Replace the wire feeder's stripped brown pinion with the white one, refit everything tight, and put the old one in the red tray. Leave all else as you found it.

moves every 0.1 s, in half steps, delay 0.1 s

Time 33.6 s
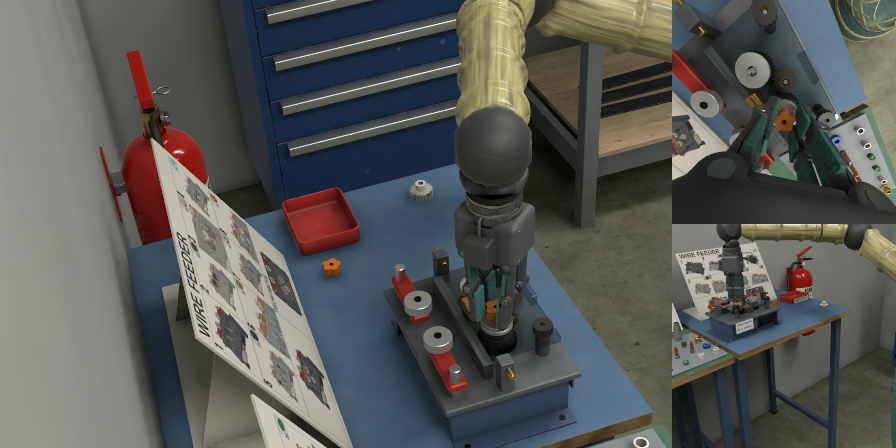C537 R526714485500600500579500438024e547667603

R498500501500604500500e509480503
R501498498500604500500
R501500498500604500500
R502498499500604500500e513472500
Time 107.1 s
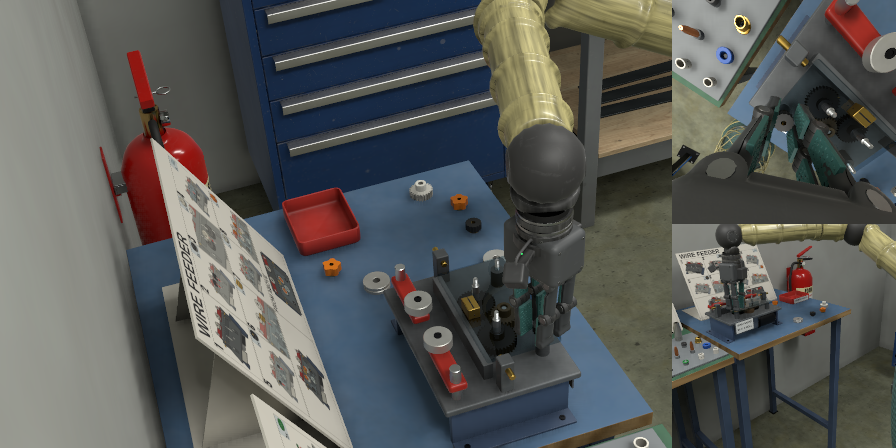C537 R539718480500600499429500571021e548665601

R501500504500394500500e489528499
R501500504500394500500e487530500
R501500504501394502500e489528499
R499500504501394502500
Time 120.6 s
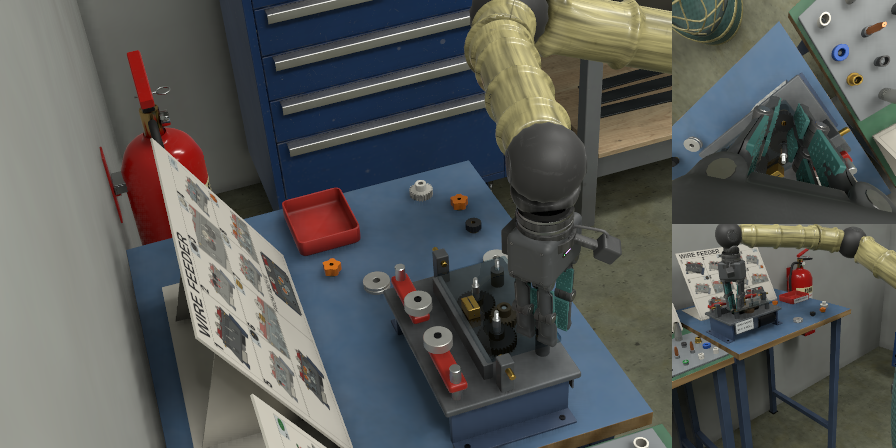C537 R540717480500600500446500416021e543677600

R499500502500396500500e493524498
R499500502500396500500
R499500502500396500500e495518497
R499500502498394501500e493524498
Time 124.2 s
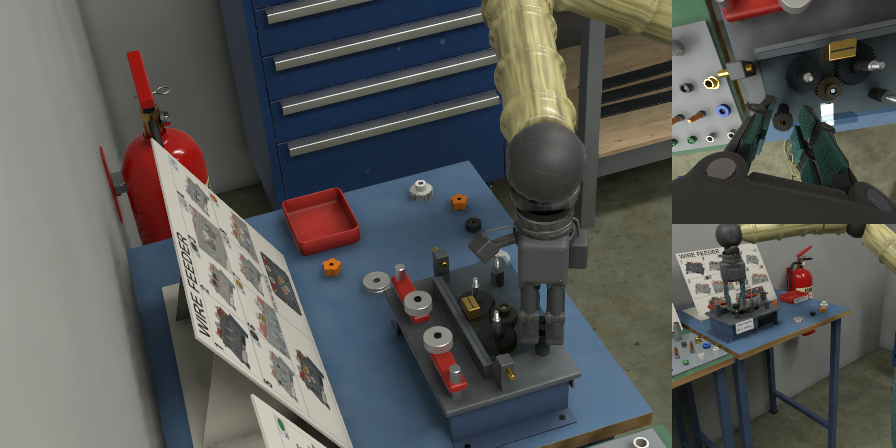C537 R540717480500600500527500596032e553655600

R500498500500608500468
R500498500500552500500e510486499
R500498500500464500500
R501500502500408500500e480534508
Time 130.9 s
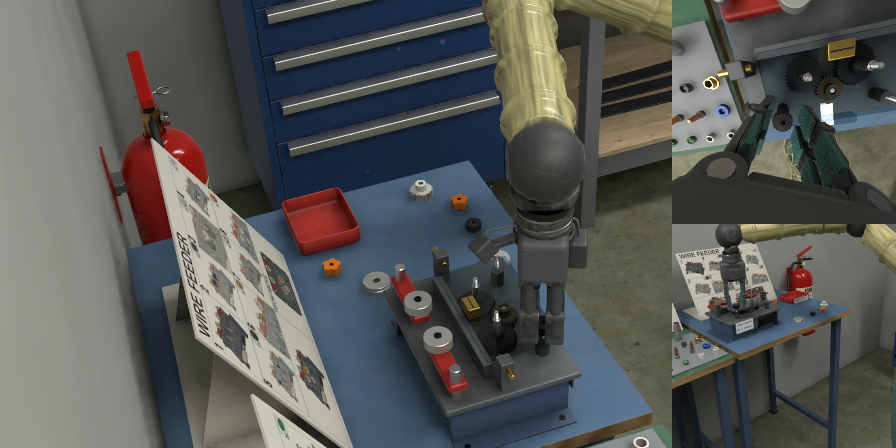C537 R539718480500600500528500596032e553654600

R500500500500608500468e520466496
R500498500498552501500
R500498500498464501500e491516505
R501500502500408500500e481532506
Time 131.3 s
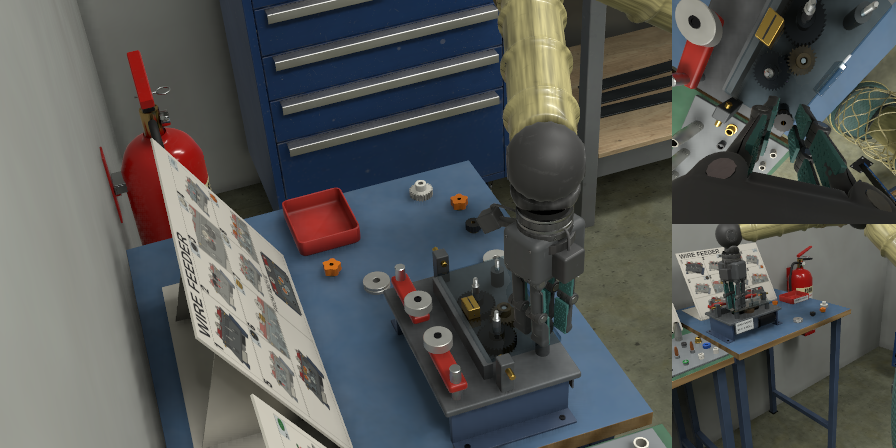C537 R539717480500600500580500559021e557648599

R501500502500392500500e478538505
R501500502500390500500e480536504
R501500502500390500500e480536504
R501500502501392502500e482534503
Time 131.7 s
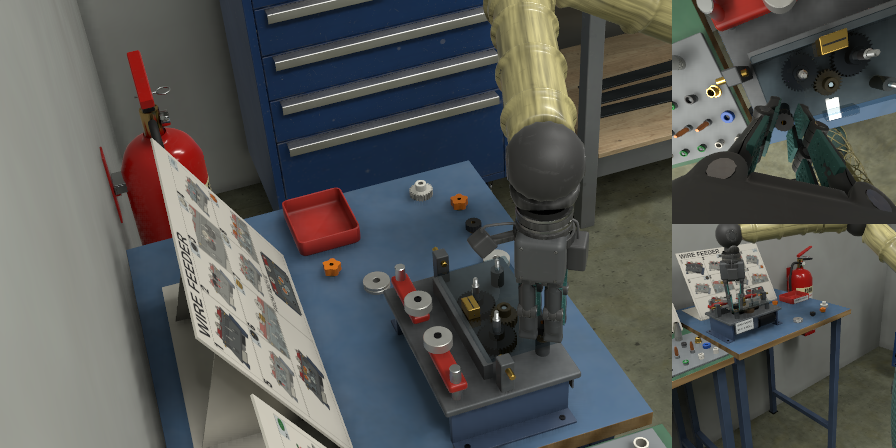C537 R539717480500600500519500598020e553655600

R501500502501392502500e484532501
R501500502500394500500e484532503
R501500502500394500500e486530502
R501500502500394500500e487530500
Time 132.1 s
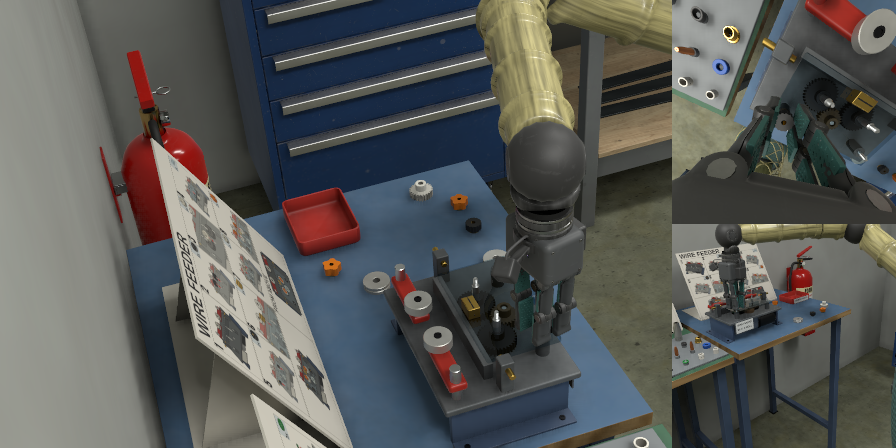C537 R539717480500600500443500582020e549662600

R501500502500396500500e487530500
R501500502500396500500e487528500
R501500502500394500500e490526501
R501500502501394502500e490526501
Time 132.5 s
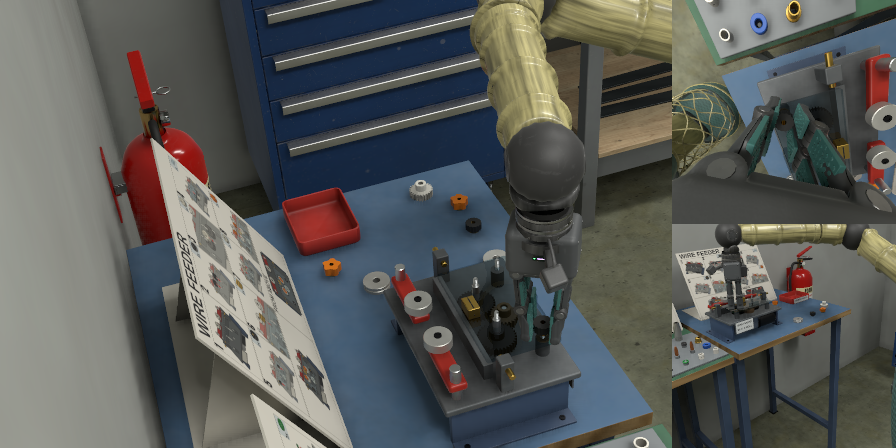C537 R539717480500600500402500519020e546668600

R501500502500396500500
R501500502500396500500e492524500
R501500502498394501500e491526499
R501500502500394500500e492526500
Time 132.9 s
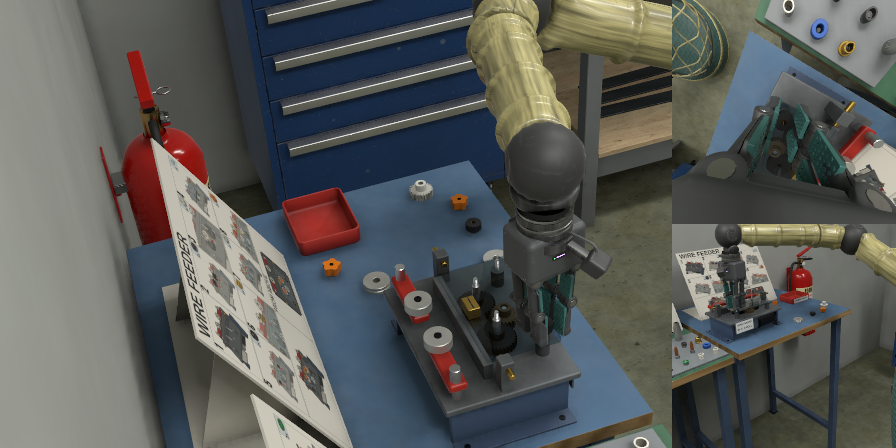C537 R539717480500600500417500444020e545673600

R501500502500396500500e491526499
R501500502500396500500
R501500502498396501500e494520500
R501500502498396501500e493524498
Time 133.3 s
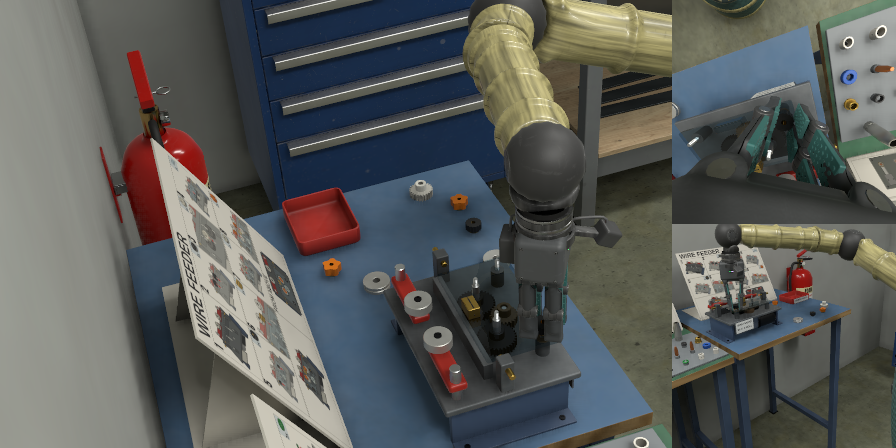C537 R539717480500600500481500402020e543678599

R501498502498396501500e493524498
R501498502498394501500
R501496502498394501500e495518497
R501494502498394501500e494520495
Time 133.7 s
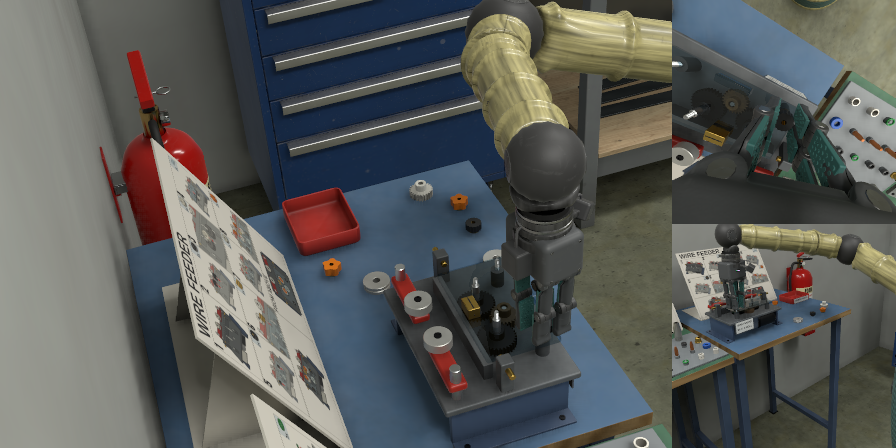C537 R539717480500600500555500417020e542682598

R501496502500412500500
R502498499500452500500
hold
hold
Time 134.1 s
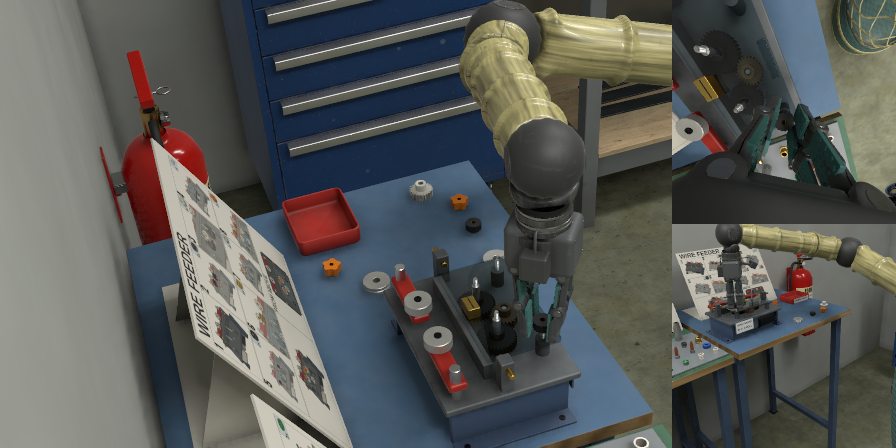C537 R539716480500600499593500463020e541685598

R500490500
R500478500e506478498
R502470499e510464499
R499470502e509468501
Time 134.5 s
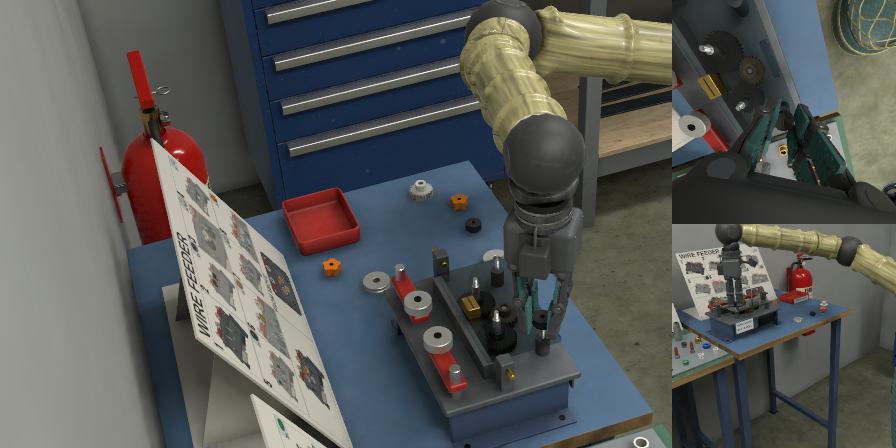C537 R539714480500600499593499463020e542683598

R478468517500508500500
R450468536500518500500
R423478557500526500500e501494544
R407492571500530500500e497506553
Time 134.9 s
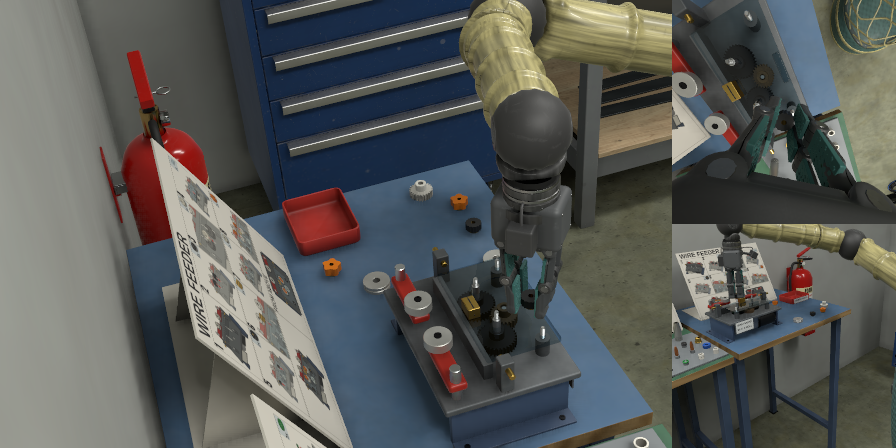C537 R534707484500600500590500457020e543677601

R396500578500534500500e498508555
R394500578501534502500e501502552
R398498577501534502500e508482548
R398498577501534502500
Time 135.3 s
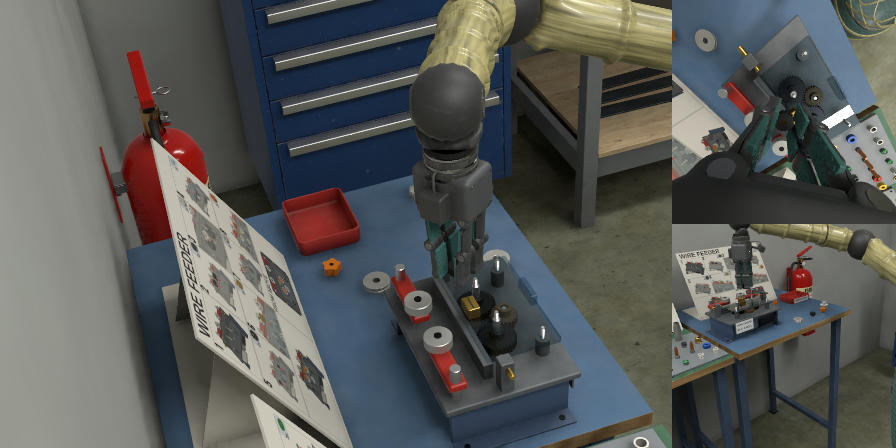C537 R513706500501600499578499437020e543679613

R396498578501532502500
R398506575502532501500e501504525
R405528571502534501500e496520522
R418556561501534502500e492532523
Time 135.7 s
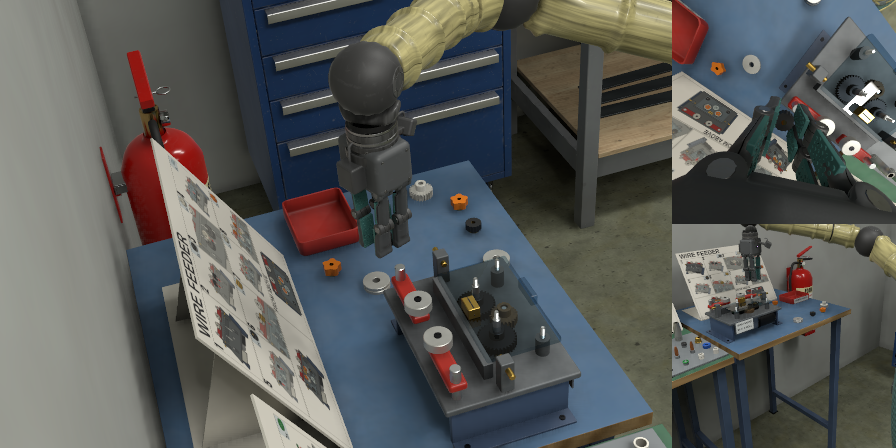C537 R490707516501600499560499420020e544677620

R438590544501534502500e491542526
R459612529501532502500e491546524
R473614521501530502500e489546518
R478598517501526502500e492540515
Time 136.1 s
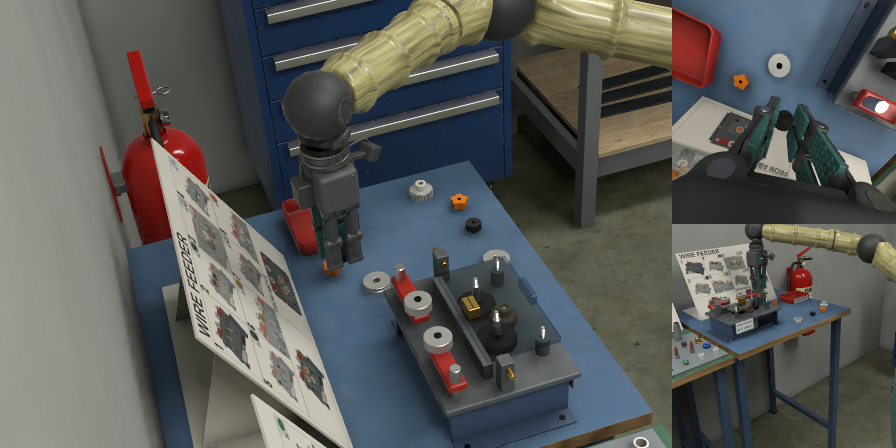C537 R476724527500600500537500407020e543685625

R485576513500522500500e495530512
R492560507500516500500e495524506
R496538501
R500520500
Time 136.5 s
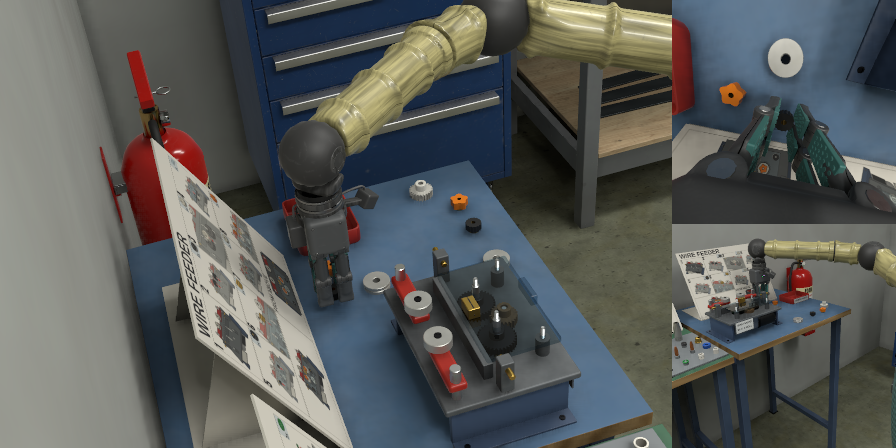C537 R472742530500600500522500402020e541692628

R502506499
hold
R502504499500500500500
hold
R500500500
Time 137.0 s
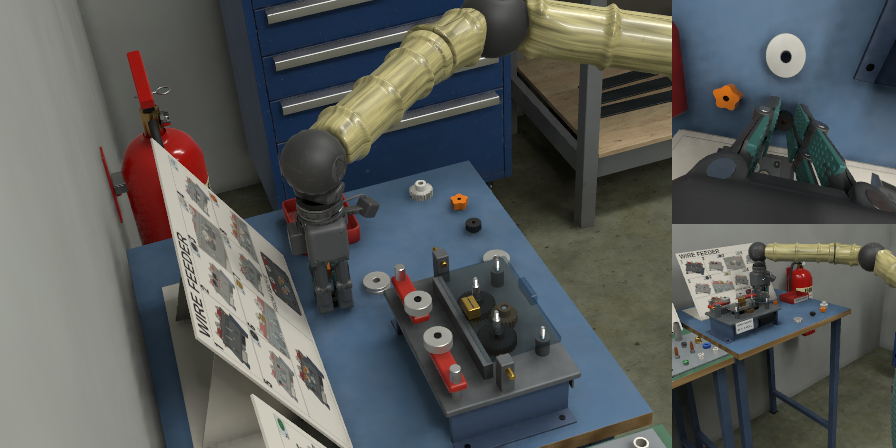C537 R472744530500600500521500402020e541693628

hold
hold
hold
R502500499500500500514
hold
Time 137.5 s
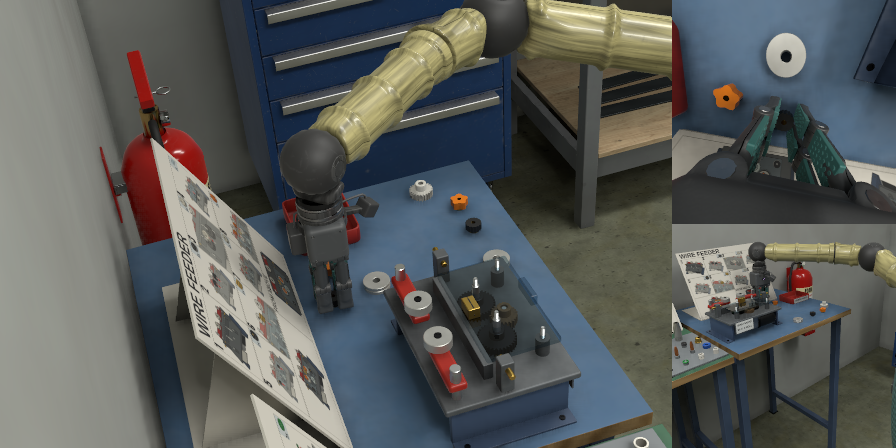C537 R472744530500600500521500402020e541693628

hold
hold
R501496498500500500491
R503472497500508500500
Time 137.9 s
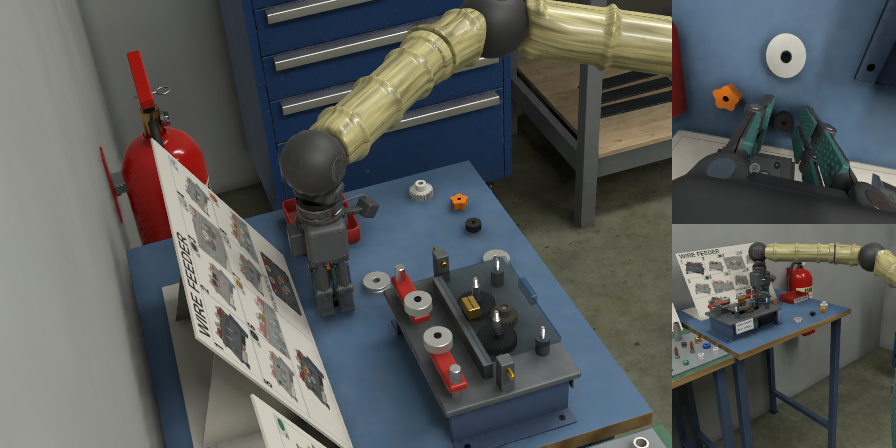C537 R472744530500600500521500402034e541693628

R507440496500520500500
R519408492500536500500e506462492
R529390487500548500500e510452493
R538382480500554500500e514444490
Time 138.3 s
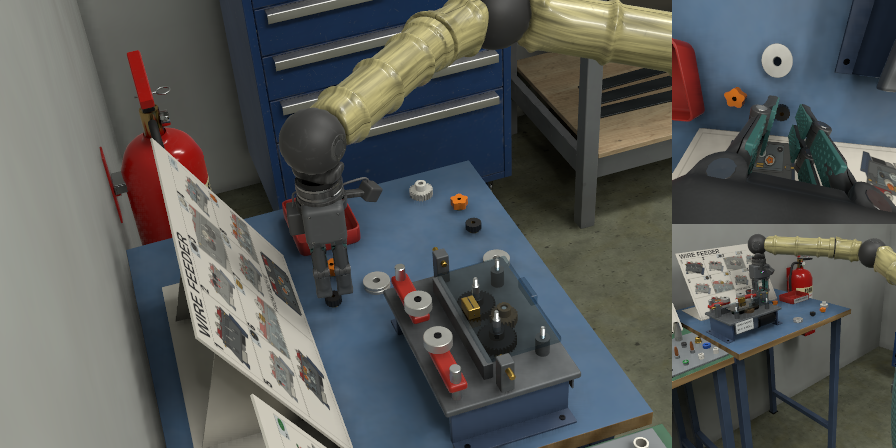C537 R473733529500600499506499400025e542688628

R547382475502556499500e514444483
R570412464502556499500e514454490
R594450452500556500500e510468497
R609480446500556500500e508476500
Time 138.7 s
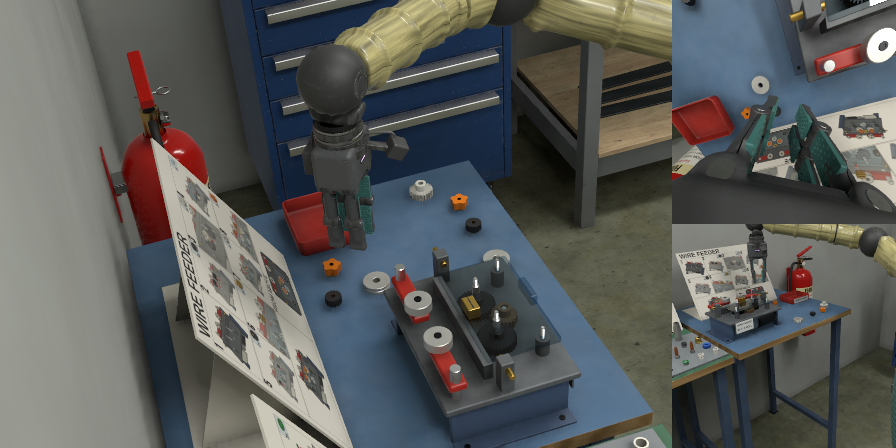C537 R484710524500600500465500406025e545676625

R616494441499556498500e506478494
R620498440499556498500e507476488
R618500441499556498500e507474481
R616500441499554498500e508472477
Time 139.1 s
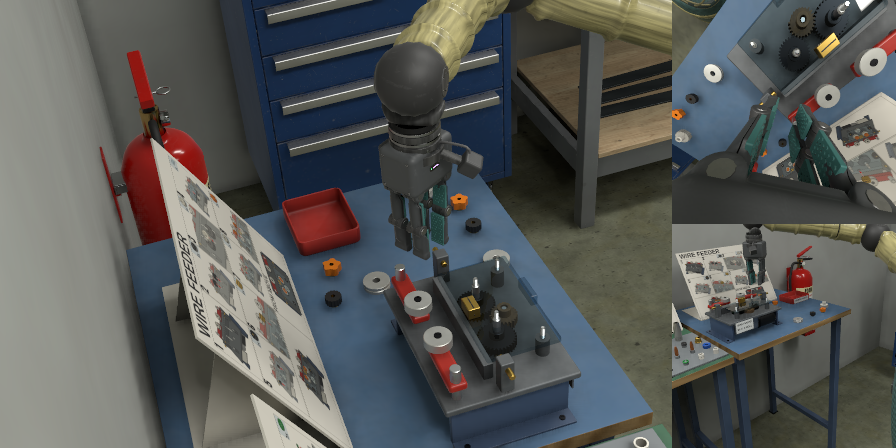C537 R508707512499600500430499429025e547671625

R612502443499554496500e508470472
R598512451499548496500e506476473
R576522462499538498500e504486478
R545522478499522498500e500498485
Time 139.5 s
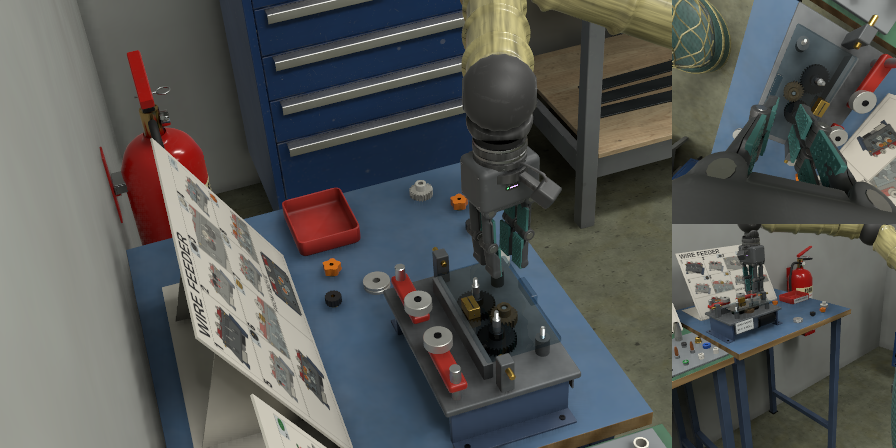C537 R532708501499600500408499461025e549665620

R516512491499508498500
R502502499499502498500
hold
R500502500
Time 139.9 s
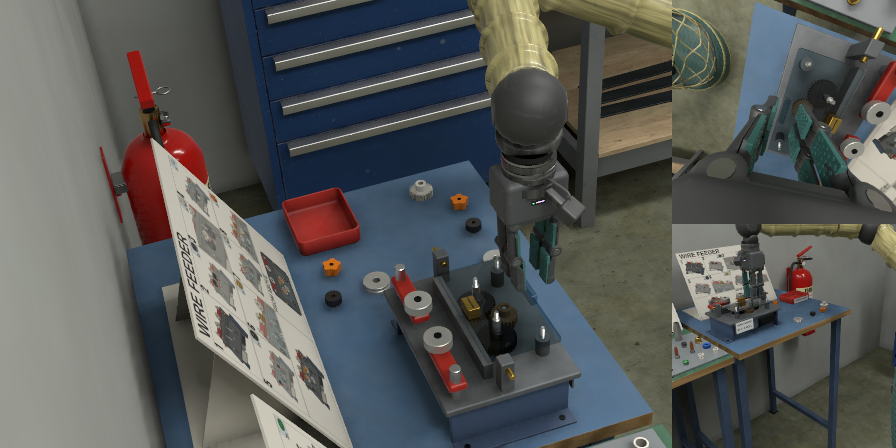C537 R537711498500600500404500471025e549664618

R502514499
R502530499
R499536498
R499530498500500500475
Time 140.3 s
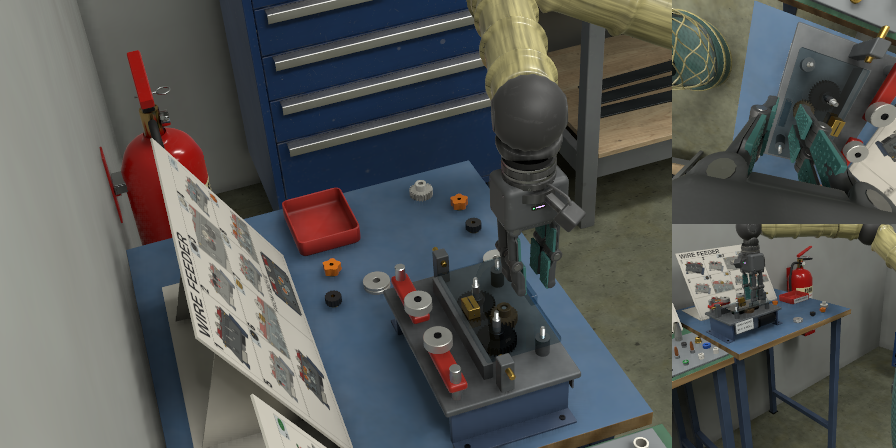C537 R538714498500600500404500471025e548665618

R502518499
hold
hold
hold
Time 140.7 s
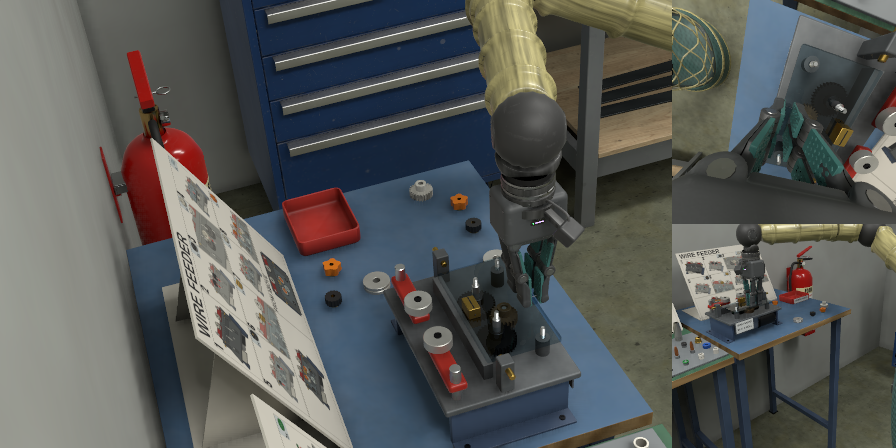C537 R537718498500600500404500471009e548666618

hold
R500488500
R500476500e501496498
R502468499e503492497
R502468499e503490497
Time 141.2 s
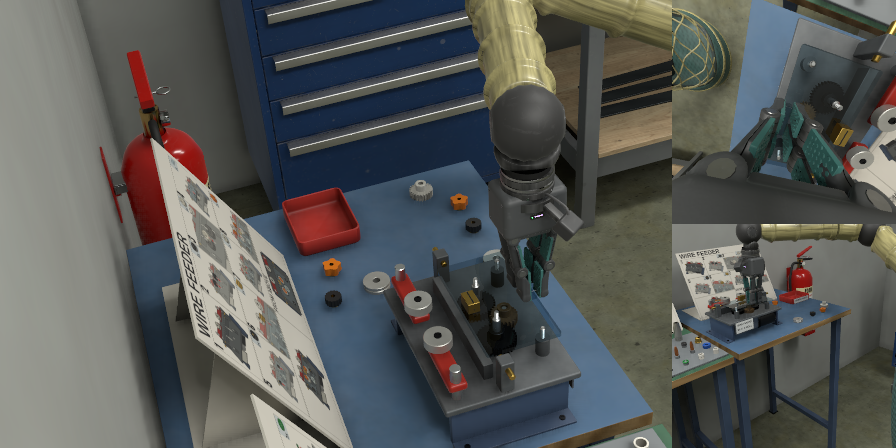C537 R537715498500600500404500471009e548666618

R502468499
R499468502
R493458519
R487450540
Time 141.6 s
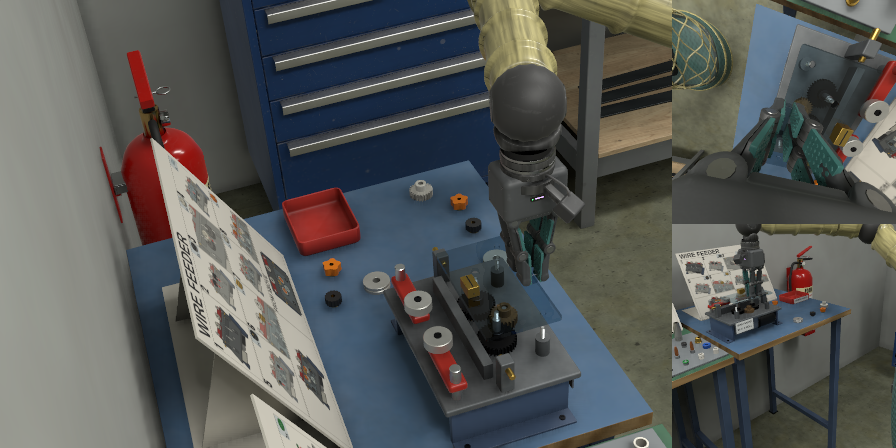C537 R537709499500600500404500471009e549663618

R480462565e507504558
R473484584e505518572
R469500591e508522579
R469500591e509520577
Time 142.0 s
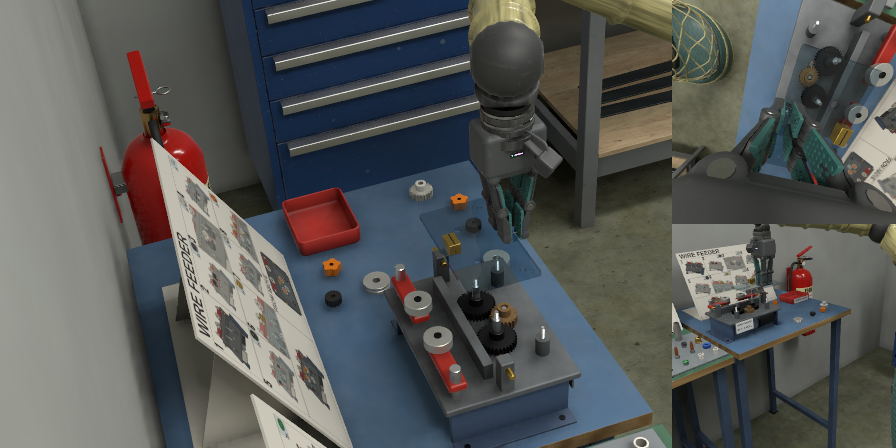C537 R532703514500600499404500471009e551664629

R473496588e512518574
R471496589e514520573
R469500591e516524572
R471502589e517526570
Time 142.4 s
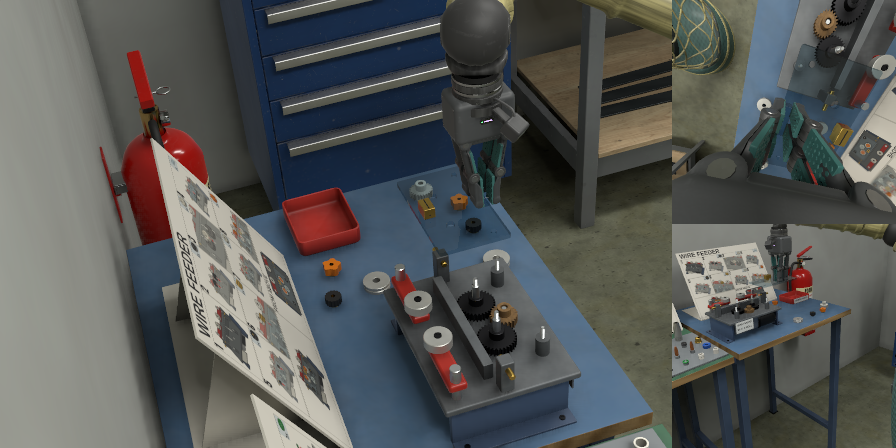C537 R525702533500600499404500471009e553668646

R472512586e516530566
R474526579e515534562
R481554554e510536547
R490580530e504538532
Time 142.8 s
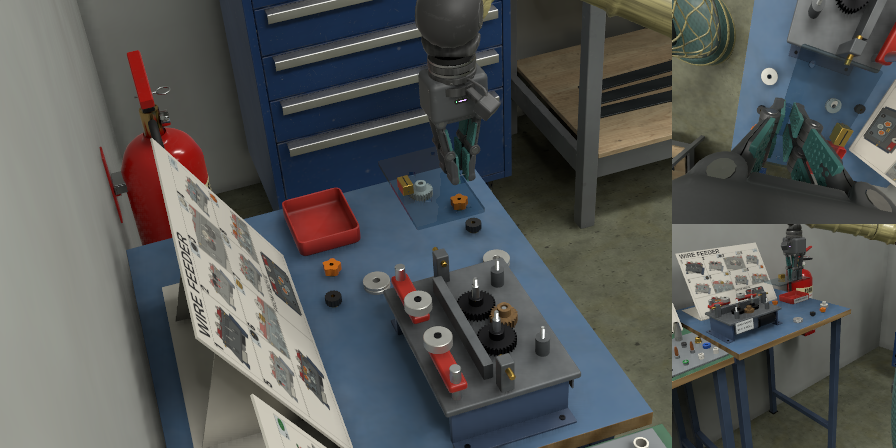C537 R519707551500600499404500471009e557675661

R496590514e498540521
R499592511
R499590511
R499586509
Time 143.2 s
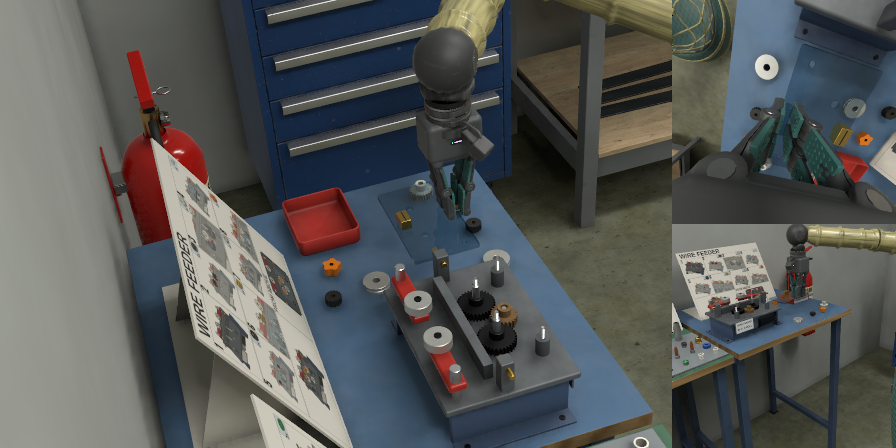C537 R518727554500600500404500471009e557683667

R499572504
R501556502e498524507
R501536502
R501520502
